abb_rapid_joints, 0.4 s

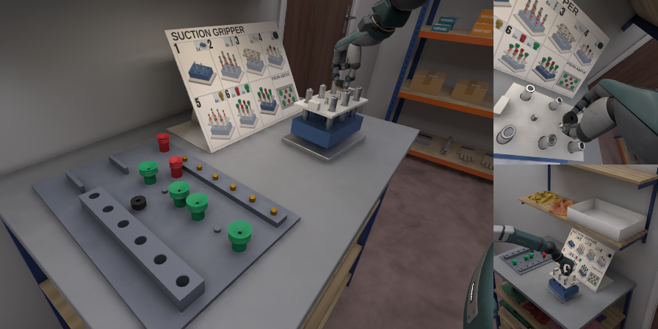R joints 23 8 108 27 0, 557 -189 165, 0 0 -100, 92 -39 0, 10, tips 15 29 124, 16 64 126, 7 45 64. Torso joints 480. Base. Camera 224 507 365, 57 -62 -54, -71 -70 5
MoveAbsJ [22.5,7.7,108.4,26.9,0.3], vmax, fine, tool0;
g_MoveTo 10.4;
Set_thumb [15.2,28.9,124.3];
Set_index [15.8,63.8,125.7];
Set_middle [6.5,44.8,63.7];
Set_torso [480.0];
Set_base [0.0,0.0,0.0];

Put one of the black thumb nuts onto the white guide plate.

MoveAbsJ [23.0,8.3,108.5,26.1,-0.2], vmax, fine, tool0;
g_MoveTo 0.0;
Set_thumb [17.2,39.9,121.3];
Set_index [17.0,53.1,122.7];
Set_middle [6.5,44.8,62.7];
